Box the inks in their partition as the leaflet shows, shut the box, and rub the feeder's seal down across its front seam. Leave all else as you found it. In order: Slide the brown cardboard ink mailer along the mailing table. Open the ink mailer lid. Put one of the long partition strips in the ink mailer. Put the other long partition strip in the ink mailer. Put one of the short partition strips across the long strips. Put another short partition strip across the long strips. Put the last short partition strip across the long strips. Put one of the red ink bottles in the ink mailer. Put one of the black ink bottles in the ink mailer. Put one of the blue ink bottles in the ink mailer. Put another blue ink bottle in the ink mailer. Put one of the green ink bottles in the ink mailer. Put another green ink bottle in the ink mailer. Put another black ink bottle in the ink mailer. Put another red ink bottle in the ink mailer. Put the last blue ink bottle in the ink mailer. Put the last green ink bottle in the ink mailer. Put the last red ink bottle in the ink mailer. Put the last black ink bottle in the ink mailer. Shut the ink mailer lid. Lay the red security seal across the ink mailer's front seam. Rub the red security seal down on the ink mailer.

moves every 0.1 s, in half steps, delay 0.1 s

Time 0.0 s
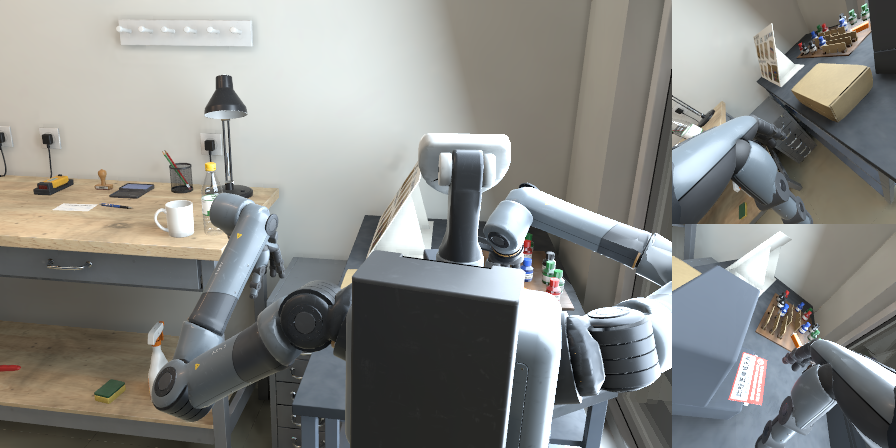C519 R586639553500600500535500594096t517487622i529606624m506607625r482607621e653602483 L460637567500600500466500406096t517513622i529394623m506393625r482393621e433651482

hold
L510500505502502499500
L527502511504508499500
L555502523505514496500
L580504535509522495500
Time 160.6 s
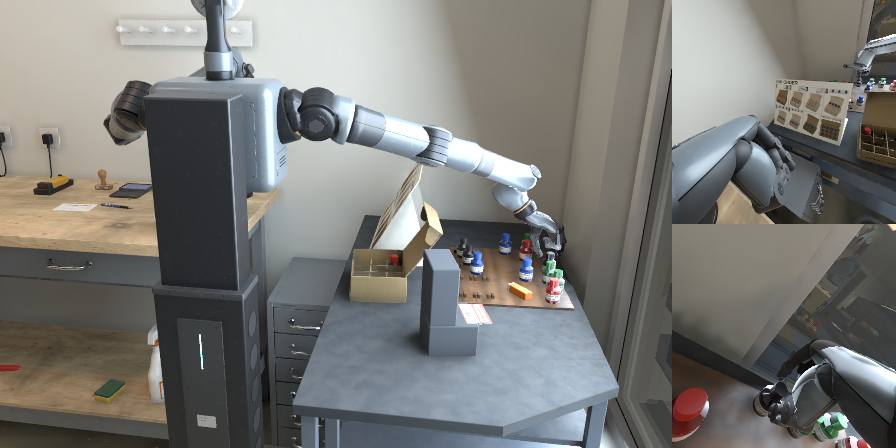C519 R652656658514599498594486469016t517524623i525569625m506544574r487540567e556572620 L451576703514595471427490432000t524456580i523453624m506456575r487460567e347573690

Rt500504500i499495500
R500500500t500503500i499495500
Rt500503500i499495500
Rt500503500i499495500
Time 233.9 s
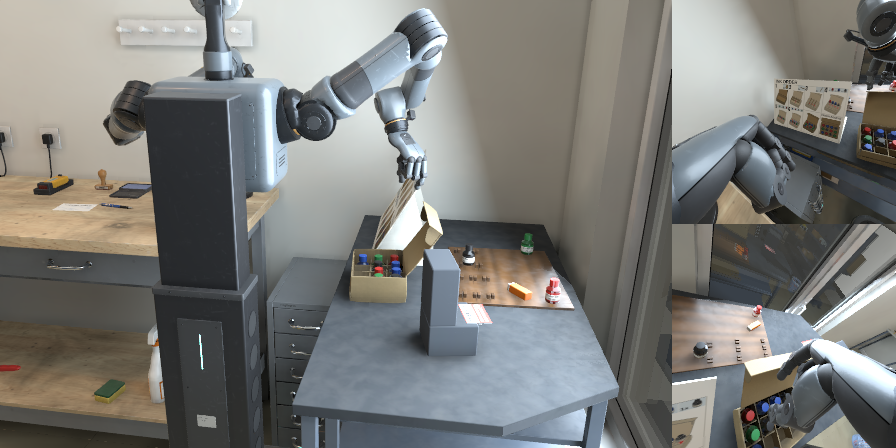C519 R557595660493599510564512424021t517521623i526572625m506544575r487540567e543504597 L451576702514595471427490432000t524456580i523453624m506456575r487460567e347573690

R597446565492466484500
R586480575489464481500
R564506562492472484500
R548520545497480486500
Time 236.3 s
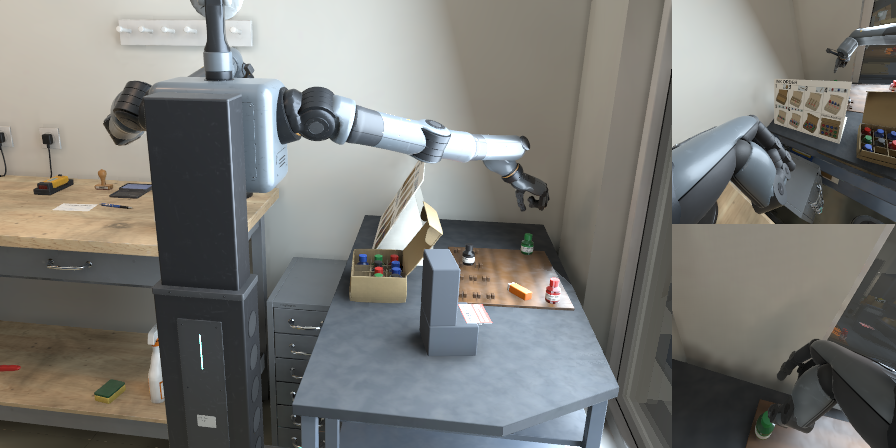C519 R649634696516593532595494470021t517521623i526572625m506544575r487540567e556570626 L451576703514595471427490432000t524456580i523453624m506456575r487460567e347573690

hold
R498500501
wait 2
R500500500
R500506500 L500506500
R500520500e498522501 L500522500e499520498
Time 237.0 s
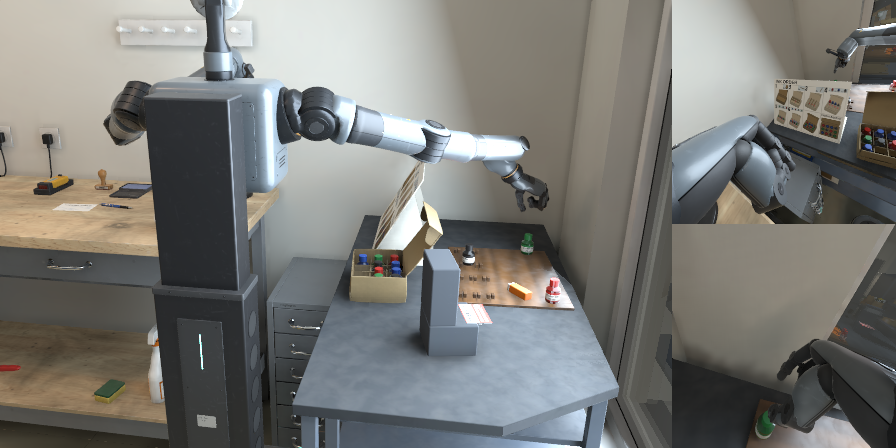C519 R649634696516593532595494470021t517521623i526572625m506544575r487540567e556570626 L451576703514595471427490432000t524456580i523453624m506456575r487460567e347573690

R500538500e498538501 L500538500e497536499
R500550500e499546503 L500546500e497544499
R501548502e499544503 L500546500e497544499
R500542500e501542497 L500542500e500542500
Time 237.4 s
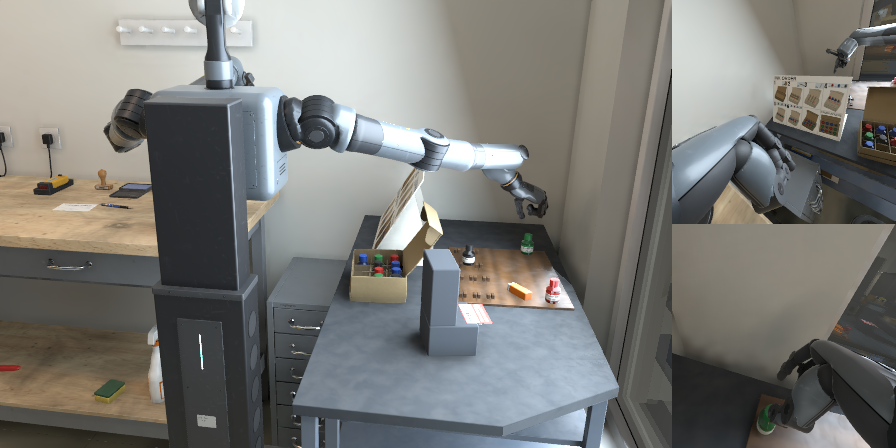C519 R649644696516593532595495470021t517521623i526572625m506544575r487540567e555579627 L451586702514595471427490432000t524456580i523453624m506456575r487460567e347582689

R499526498e504536492 L498528501e503536503
hold
hold
hold
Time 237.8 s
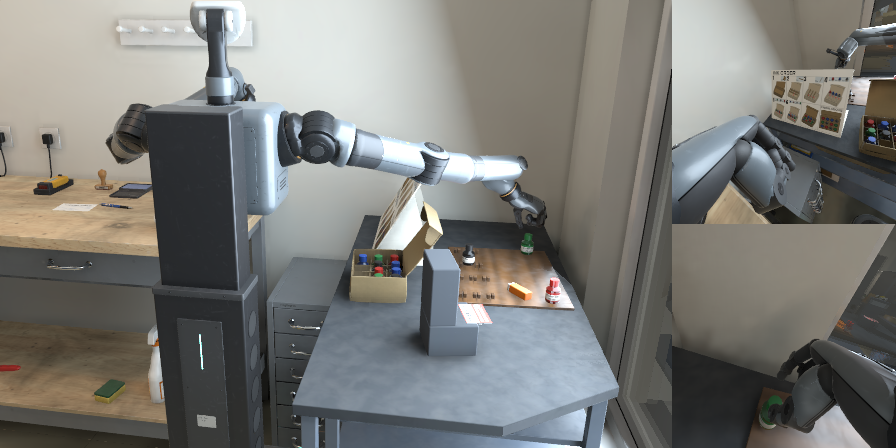C519 R649648696516593532595494470021t517521623i526572625m506544575r487540567e556583626 L451589703514595471427490432000t524456580i523453624m506456575r487460567e347586690

hold
hold
R499494503
R499488503502500499500
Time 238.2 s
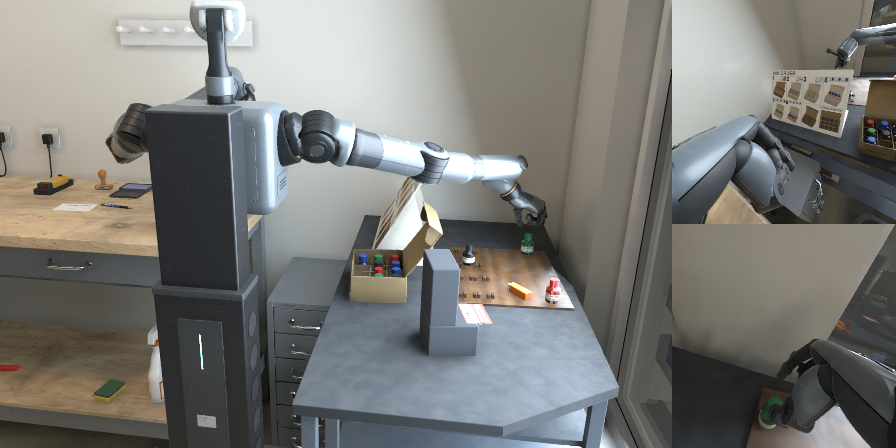C519 R649647696516593533595494470021t517521623i526572625m506544575r487540567e556583626 L451589703514595471427490432000t524456580i523453624m506456575r487460567e347586690

R498498501
R500512500
R500514500
hold
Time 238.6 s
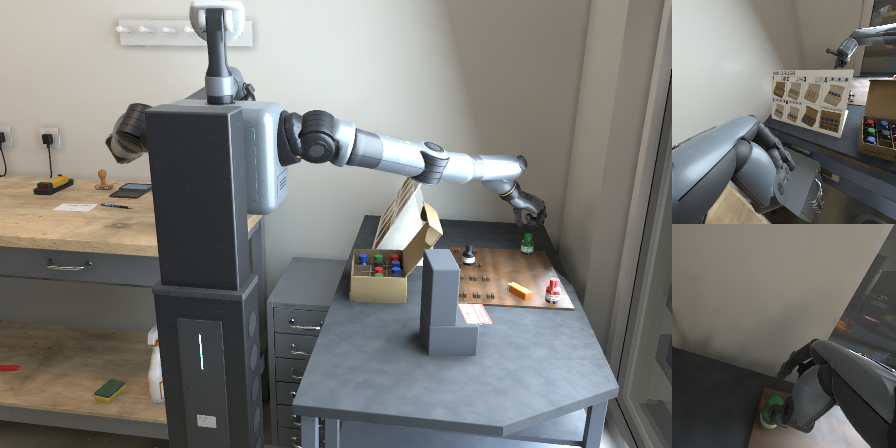C519 R649648696516593533595494469021t517521623i526572625m506544575r487540567e556584626 L451589703514595471427490432000t524456580i523453624m506456575r487460567e347586690

hold
hold
hold
hold
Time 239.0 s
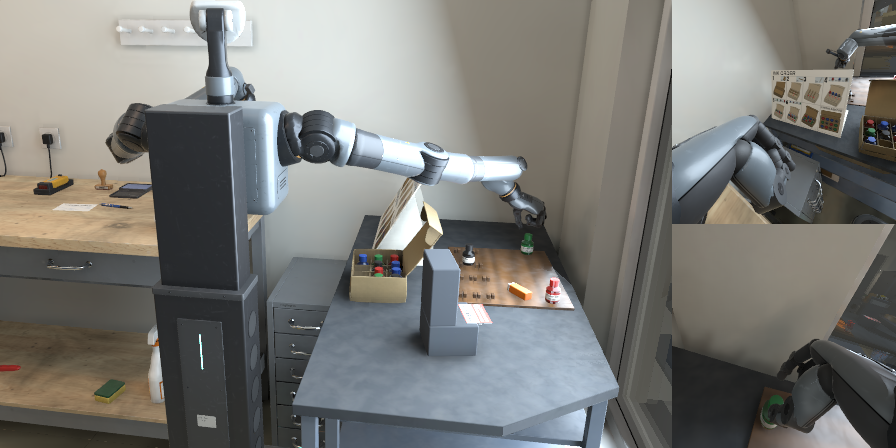C519 R648648696516593533595494470021t517521623i526572625m506544575r487540567e556584626 L451589703514595471427490432000t524456580i523453624m506456575r487460567e347586690

R496516501499500498500
R494532500
R496538499
R499532498t500502500i500496500
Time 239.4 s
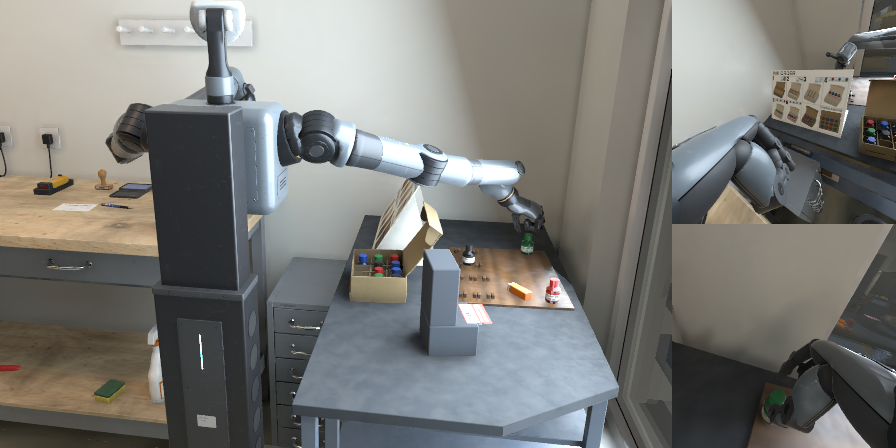C519 R648654696517593533595494470021t517521623i526572625m506544575r487540567e554586628 L451589703514595471427490432000t524456580i523453624m506456575r487460567e347586690

R498520501t500505500i499494500
hold
R499500498t500504500i500494500
Rt500503500i500494500
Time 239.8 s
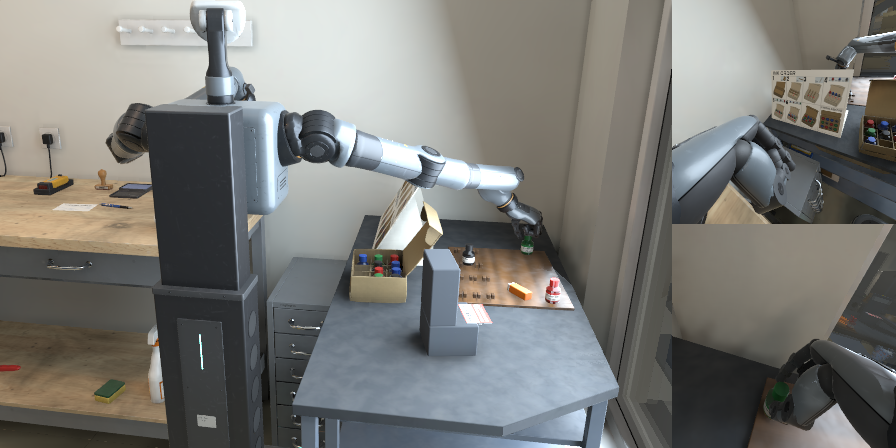C519 R648656696517593533595494470012t517526623i525565625m506544575r487540567e554587629 L451589703514595471427490432000t524456580i523453624m506456575r487460567e347586690

Rt500503500i500494499
Rt500504500i499493499
Rt500501500i500497499
Rt501505499i500494498m500500499r500500498
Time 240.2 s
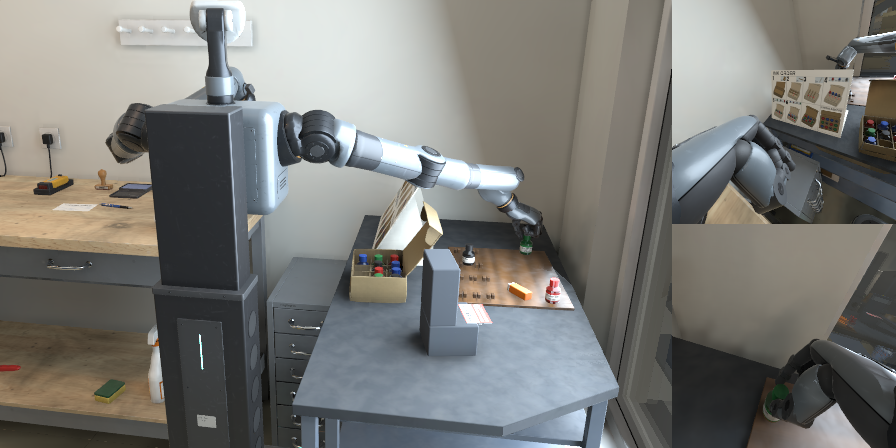C519 R648656696517593533595494470009t517527624i525561625m506544575r487540567e554587629 L451589703514595471427490432000t524456580i523453624m506456575r487460567e347586690

R500500500t501509498i499491497m500500497r500500497
R500496500r500500497
R500478500t501510497i499491497m500500497r500500497
R496452499500502500500i499491497m500500497r500500497
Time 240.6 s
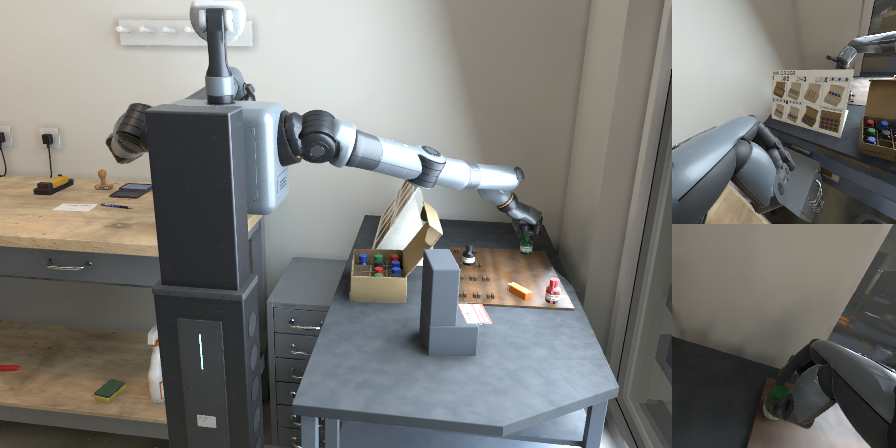C519 R648655696517593533595494469008t516528623i525560625m506544572r487540563e554586628 L451589703514595471427490432000t524456580i523453624m506456575r487460567e347586690

R475426494500506500500m500500497r500500497
R448412486500512500500t502510498i499490497m500500497r500500497e526446423
R429400481500518500500m500500497r500500497e523428426
R419392480500520500500m500500497e516416437
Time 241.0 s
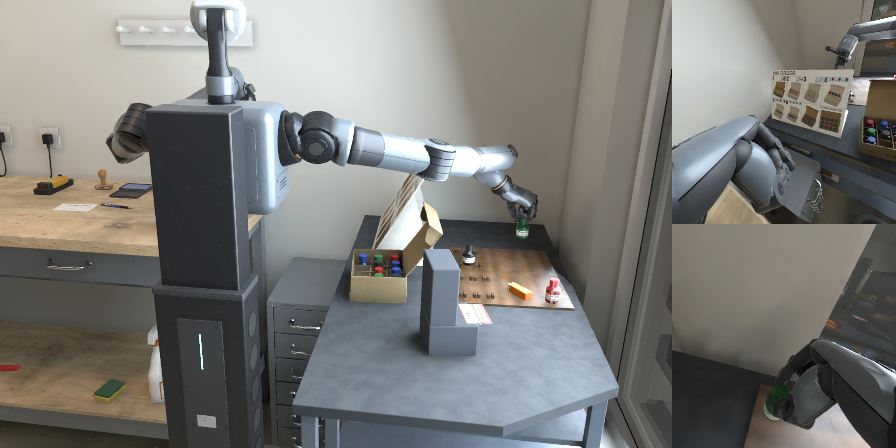C519 R639637693520593532592493461007t516528623i525560625m506544568r487540559e559575614 L451589703514595471427490432000t524456580i523453624m506456575r487460567e347586690

R417388481500522500500t503511498m500500497r500501498
R417386481500522500500
R417384481500522500500m500501498r500501499
R416386479500522500500
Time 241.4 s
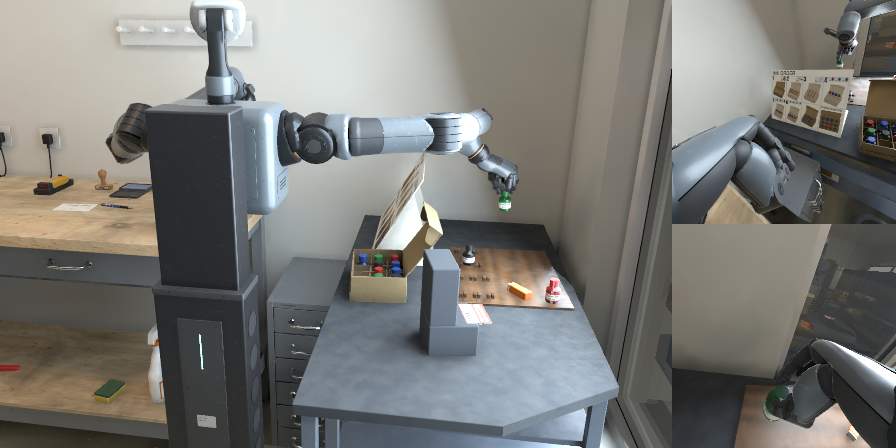C519 R621613689527592529585492447007t516528624i525560625m506544565r487541558e560556605 L451589703514595471427490432000t524456580i523453624m506456575r487460567e347586690

R411392476501526504500r500501499
R405400470501530508500
R396418458496538514500
R390440446497546520500
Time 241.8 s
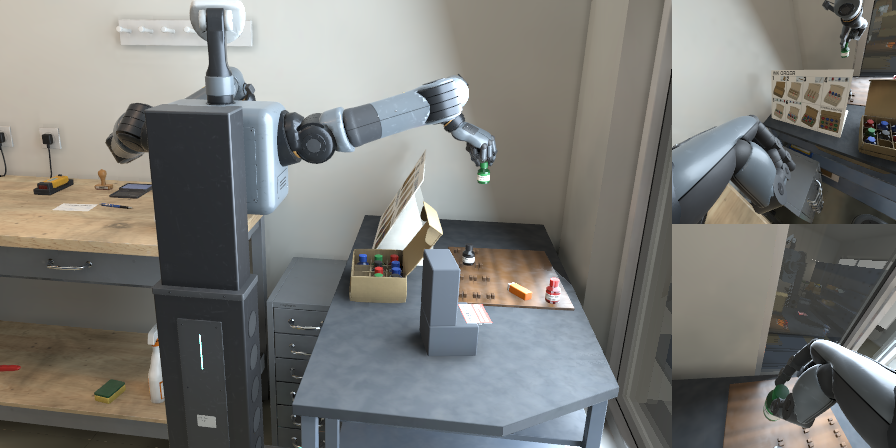C519 R597591681527594521568496427008t516528624i525560625m506545564r487542557e556539603 L451589703514595471427490432000t524456580i523453624m506456575r487460567e347586690

R386468436497552529500
R386492430495556534500
R388514425494556538500
R394530423496556537500
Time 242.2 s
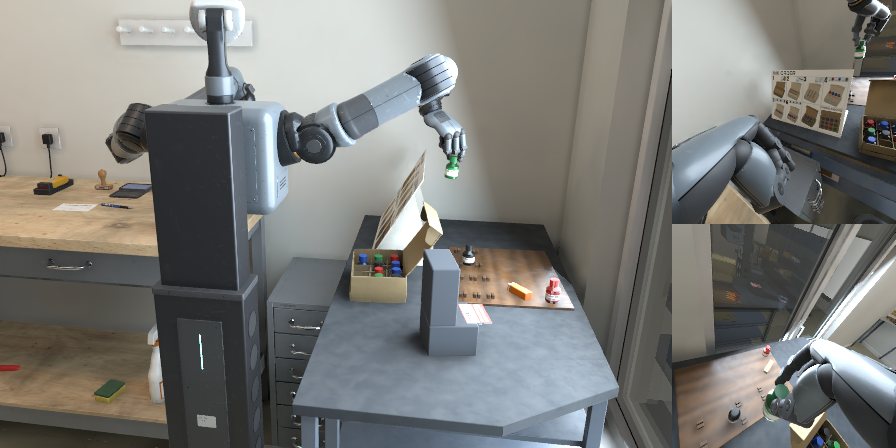C519 R575591667514598511538505408008t516528624i525560625m506545564r486542557e550527600 L451589703514595471427490432000t524456580i523453624m506456575r487460567e347586690

R396540422497558533500
R397548424495556527500
R396556429493552517500
R397564431492548507500e483484483
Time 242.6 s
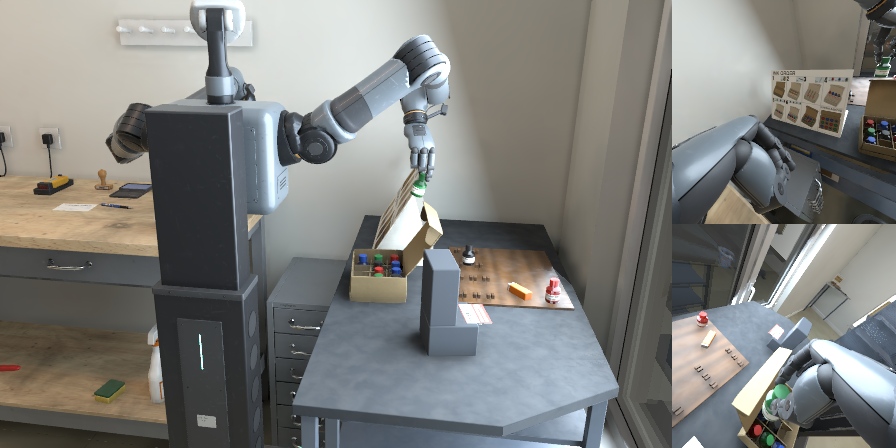C519 R553601651500600506498506400008t516528624i525560625m506545564r486542557e543518595 L451589703514595471427490432000t524456580i523453624m506456575r487460567e347586690

R400572434490544495500 L500500500
R401578437486540486500
R404584439482536479500
R405586442482532473500
